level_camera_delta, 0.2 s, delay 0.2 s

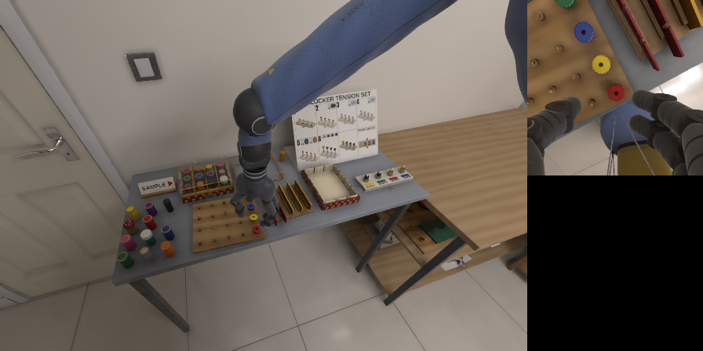R -25 554 404, -2 100 0, 96 2 -29, 55, tips 0 -49 183, 15 28 180, -15 28 180. Base. Head 4 43. Camera 656, 0 69 73, 100 0 0

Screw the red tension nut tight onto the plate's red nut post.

R500514500500500500477t500522494i500499498m500498498 B500500500 E500500
